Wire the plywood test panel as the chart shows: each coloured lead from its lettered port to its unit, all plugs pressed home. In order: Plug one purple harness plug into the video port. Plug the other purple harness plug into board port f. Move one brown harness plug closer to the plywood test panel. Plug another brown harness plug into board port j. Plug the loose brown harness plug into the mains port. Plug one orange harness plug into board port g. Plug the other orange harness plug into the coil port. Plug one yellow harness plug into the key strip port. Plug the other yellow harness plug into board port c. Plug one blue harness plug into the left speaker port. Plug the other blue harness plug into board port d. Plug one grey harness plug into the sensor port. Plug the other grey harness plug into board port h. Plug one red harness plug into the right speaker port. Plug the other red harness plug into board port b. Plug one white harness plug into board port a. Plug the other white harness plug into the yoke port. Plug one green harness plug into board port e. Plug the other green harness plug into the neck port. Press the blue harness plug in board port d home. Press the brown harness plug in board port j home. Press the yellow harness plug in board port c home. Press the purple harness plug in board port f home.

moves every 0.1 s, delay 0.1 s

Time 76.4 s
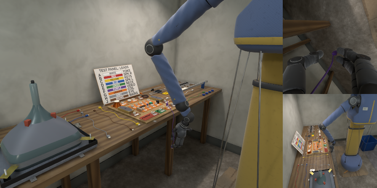C516 R567683545473591531513536407039t500469676i515530678m485530678e526509542

R493510496t500502499i500497499m500498499
R492512495500501502500t500499500i500501500m500501500
R493511494499501502500m500502501
R495508495
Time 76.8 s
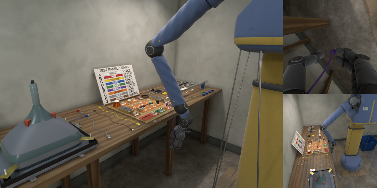C516 R564688543471591531512535407036t500470676i515528678m485529678e527512540

hold
hold
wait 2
R500501500t500503501i500496500m500495500
R500502500t500504501
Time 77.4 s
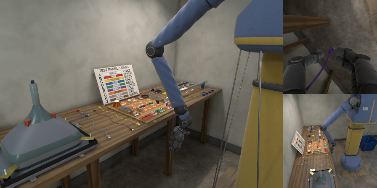C516 R563688543471591531512535407037t500470676i515529678m485529678e527513540

R500503500t500500501i500499500m500499500
R501503499t500504499i500496499m500496499
Rt500502500i500498500m500499500
hold
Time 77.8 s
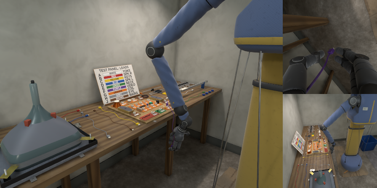C516 R563689542471591531512535407029t500473677i515525678m485525678e528513540

Rt500504500i500497500m500496500
Rt500506500i500495500m500495500
Rt500506500m500495500
Rt500505500i500496500m500495500
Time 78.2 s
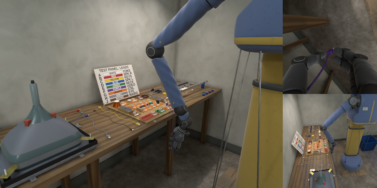C516 R563689542471591531512535407020t500478677i515521678m485521678e528513540

Rt500506500i500495500m500495500
Rt500506500m500495500
Rt500503500i500499500m500495500
Rt500499500i500501500m500495500
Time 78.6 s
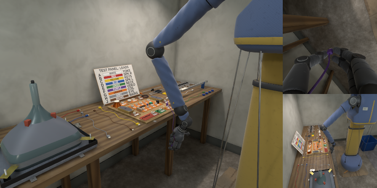C516 R563689542471591531512535407010t500484677i515518679m485515678e528513540

Rm500495500
Rm500495500
Rt500502499i500498499m500499499
Rt500507497i500495498m500497498
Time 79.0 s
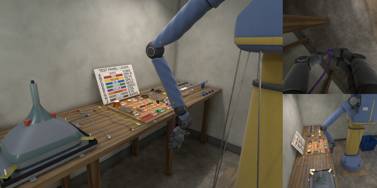C516 R563689542471591531512535407009t500483677i515519678m485510678e528513540

Rt500511496i500492497m500495497
Rt500512495i500490497m500493497
Ri500489497
Rt500507497i500488496
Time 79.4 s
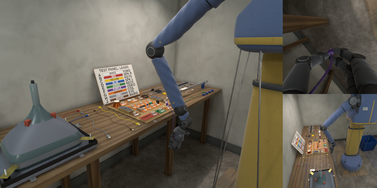C516 R563689542471591531512535407001t500489675i515519678m485504675e528513540

hold
Ri500487495
hold
Rt500509496i500485494m500497498
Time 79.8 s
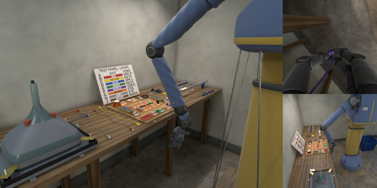C516 R563689542471591531512535407000t500489675i515519678m485504675e528513540

R503497498t500517492i500479491m500490496
R506492495t500521489i500475489m500488494
R510484491e493492502
R514475487i500474489m500490495e491488503
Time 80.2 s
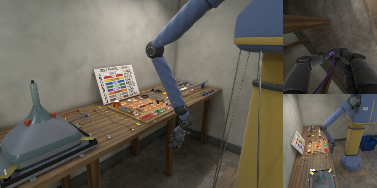C516 R564687541471591531512535407000t500490674i515519678m485500674e526512540

R516465485t500520490
R516457485
R514450488i500474488
R513445490e484469513
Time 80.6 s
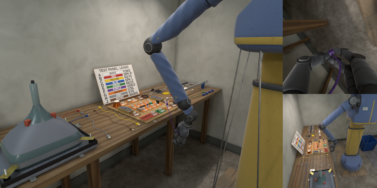C516 R570671535472591531511535407000t500490674i515519678m485500674e522503545

R510443491e488465519
R508442492499501501500e493463525
R506441497498503501500e500459533
R503441500497505502500e501456534
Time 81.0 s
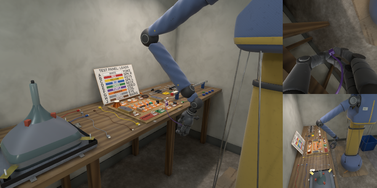C516 R574647532472591530510534407000t500490674i515519678m485500674e519488555

R498441503496509502500e505449538
R493441505494512503500e505443537
R489441508492516504500e505436535
R487443509491519504500t500522488i500476490m500490495
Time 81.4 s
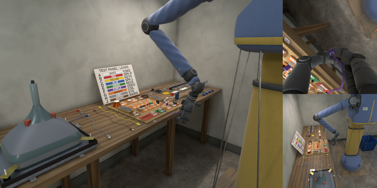C516 R573625533474592529499530405000t500490674i515519678m485500674e521472566

R484448511490521504500
R480452513490523503500
R476458516490524503500
R472463518490525502500
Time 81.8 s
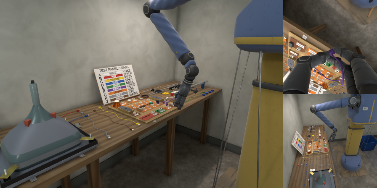C516 R565601538478595524465515408000t500491674i515519679m485500674e526435581

R467468522490526502500e517422513
R461472525489528502500e518425509
R452477526489530501500
R447483525490530500500
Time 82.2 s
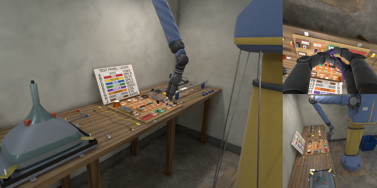C516 R551588547482597517432501426000t500491674i515519679m485500674e533406586

R447495520491528500500
R445504518492526500500
R447513514493522499500
R452520512495517499500
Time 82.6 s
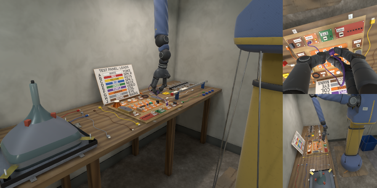C516 R529588555488599511410493458000t500491674i515519679m485500674e537400586

R459524509497511500500
R468526506499505500500
R478523504500502500500
R487517502
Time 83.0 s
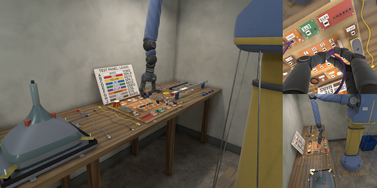C516 R513598559491599508405493471000t500491674i515519679m485500674e533409585

R493509501
hold
hold
hold
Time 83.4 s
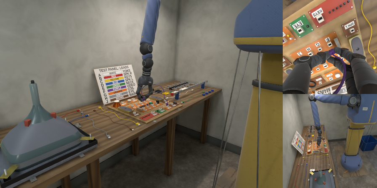C516 R510601560491599508404493472000t500491674i515519679m485500674e532411585

hold
R502508499499501501500
R504515499499502502500
R505521499499503502500
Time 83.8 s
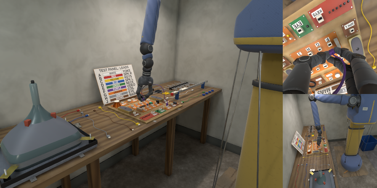C516 R510603559490599508404492472000t500491674i515519679m485500674e530413584

R504523500499503502500
R503519500
R501511500
R501504500
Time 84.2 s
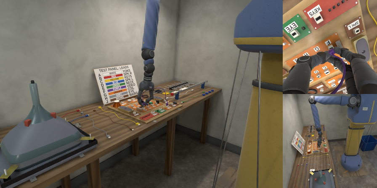C516 R511611560488599507404490475000t500491674i515519679m485500674e528420583

hold
hold
R501500500
hold
R500502500
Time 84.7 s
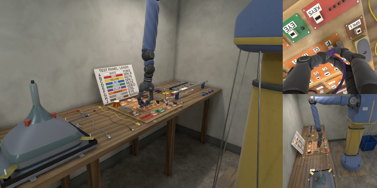C516 R511612560488599507404490475000t500491674i515519679m485500674e528420583

R500503501
R500503501
R501503501
R501503500
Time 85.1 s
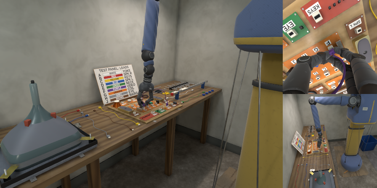C516 R510613560488599507404490475000t500491674i515519679m485500674e528421583

R501503500
R501500500
hold
hold
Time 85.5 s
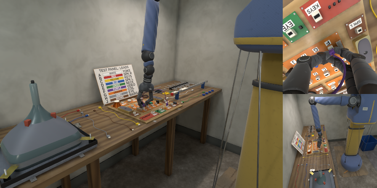C516 R510613560488599507404490475000t500491674i515519679m485500674e528421583

hold
hold
hold
R501502500
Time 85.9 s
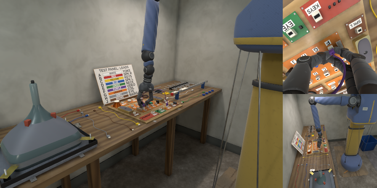C516 R510613560488599507404490475000t500491674i515519679m485500674e528421583

R501504500
R502505500
R502507500
R502508500
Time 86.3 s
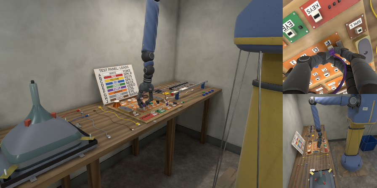C516 R510613560488599507404490475000t500492673i515520679m485501674e527422583

R502509501500500500500
R502510501
R502511500
R502511500
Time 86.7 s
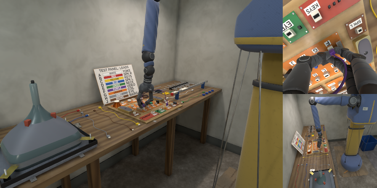C516 R510614560487599506404489476000t500492673i515520678m485501674e527422583

hold
hold
R502509500
R502507500
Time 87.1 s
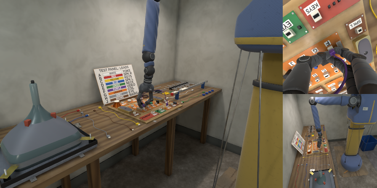C516 R510614560487599506404488476000t500492673i515520678m485501674e527422583

R502504500
R502500500
R502493500
R503486500
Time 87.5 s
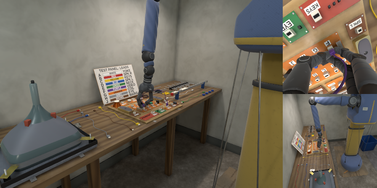C516 R510613560488599506404490475000t500492674i515520678m485501674e528421583

R502481500501501499500
R502481499
R501485499501500499500
R501489500
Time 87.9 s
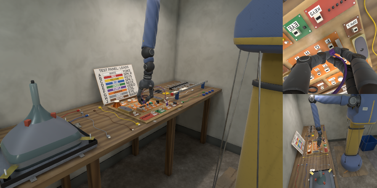C516 R511606560489599508403491476000t500492674i515520679m485501674e530415584

R501494500
hold
hold
R502506499497499503500
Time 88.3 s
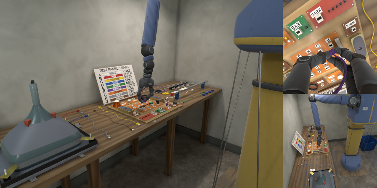C516 R511604560489599508403491476000t500492674i515520679m485501674e530413584

R503512499495498506500
R504517500493497507500
R502518499493497507500
R501515500
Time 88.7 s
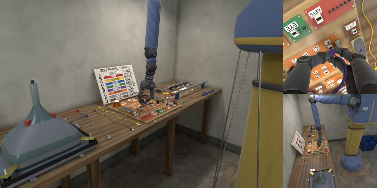C516 R511610560481598499405481474000t500492674i515520679m485501674e529418584

R501511501
hold
R500502500500500501500
hold
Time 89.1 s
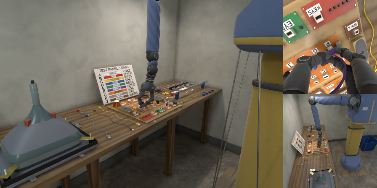C516 R511613560479598498406480474000t500492674i515520679m485501674e528420583

hold
R501500500
R501501500
R500502500
R500503501
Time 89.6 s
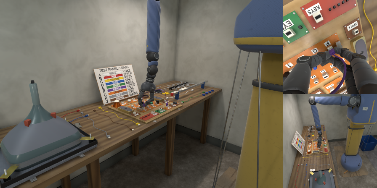C516 R511613560479598498406479474000t500492674i515520679m485501674e528421583

R500503501
R501503500
R501504499
R501500499
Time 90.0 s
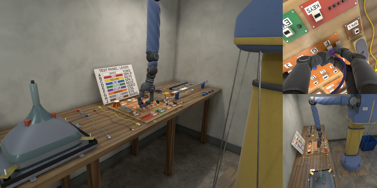C516 R510614560479598498406479474000t500492674i515520678m485501674e528421583

hold
R501500500
hold
hold
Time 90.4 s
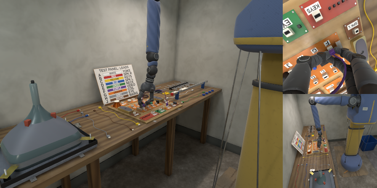C516 R510614560479598498406479474000t500492674i515520679m485501674e528421583

hold
R501502499
R501504499
R501505499
R501506500
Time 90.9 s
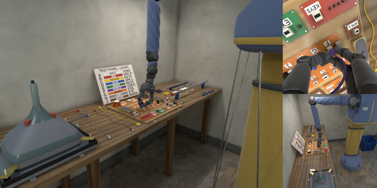C516 R510614560479598498406479474000t500492674i515520678m485501674e528422583

R501508499
R502509499
R502509499
R502510499
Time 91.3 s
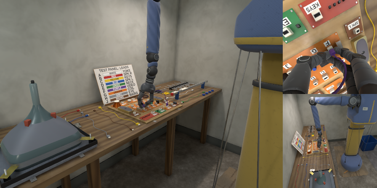C516 R510615561478598498406479474000t500492673i515520678m485501674e527423583

R501510499
hold
hold
R501507499
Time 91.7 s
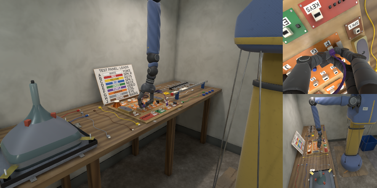C516 R510615561478597497406478474000t500492673i515520678m485501674e527423583

R501506499
R501502499
R501498498
R501491498
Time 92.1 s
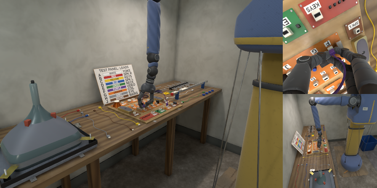C516 R510615561478598497406478474000t500492674i515520678m485501674e528422583

R501484498
R501478499
R501480500501499499500
R501485499
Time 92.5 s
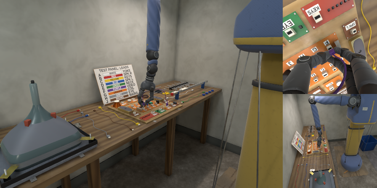C516 R510609560479598498406479473000t500492674i515520679m485500674e530415584

R500490500
hold
R501499499
hold
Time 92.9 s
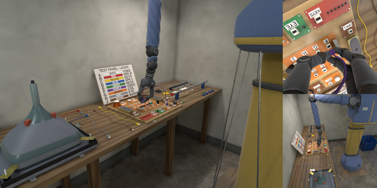C516 R510605560480598498406480473000t500492674i515520679m485500674e530413584

hold
R502505499500500501500
R503511498
R503516498501500502500
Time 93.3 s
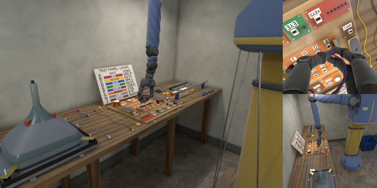C516 R511606560479598498406480473000t500492674i515520679m485500674e530415584

R502517499
R501514501
R501509501
hold
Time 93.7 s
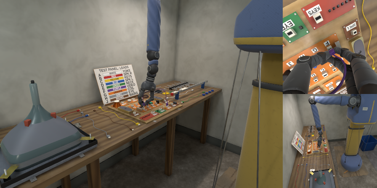C516 R511612560478598499406479472000t500492674i515520679m485500674e528420583

hold
R501500499
hold
hold
R500502500
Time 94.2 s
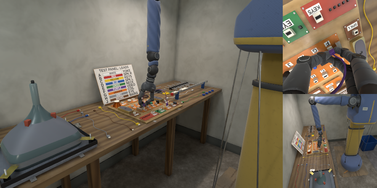C516 R511613560478598499406479472000t500492674i515520679m485500674e528420583

R500503501
R500503501
R500503501
R500503500
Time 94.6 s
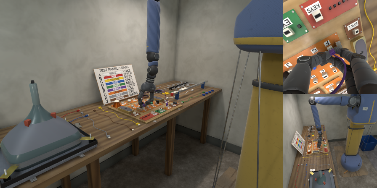C516 R510614560478598499406479472000t500492674i515519679m485501674e528421583

R501504500
R501500500
hold
hold
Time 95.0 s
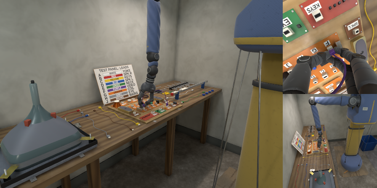C516 R510614560478598499406479472000t500492674i515520679m485501674e528421583

hold
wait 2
R501502499
R501504500
R501506500
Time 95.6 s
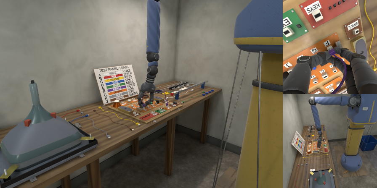C516 R510614560478598499406478472000t500492674i515520679m485501674e528422583

R501507500
R501508499t500520490i500474489
R501508499
R501509499500500500500
